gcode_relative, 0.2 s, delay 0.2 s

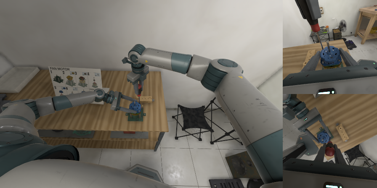R 569 168 1110, 1 0 -100, 91 -42 1, 31. L 531 188 973, 23 -85 -47, -97 -26 0, 83. Base. Head 16 51. Camera 129 25 1644, 61 18 -78, 28 -96 0

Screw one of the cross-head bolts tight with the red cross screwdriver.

T1 G91 G1 X0.0 Y0.1 Z-0.5 A-0.1 B0.2 C-24.3 S0.1
T2 G91 G1 X0.0 Y0.0 Z0.0 A0.0 B0.0 C0.0 S72.5
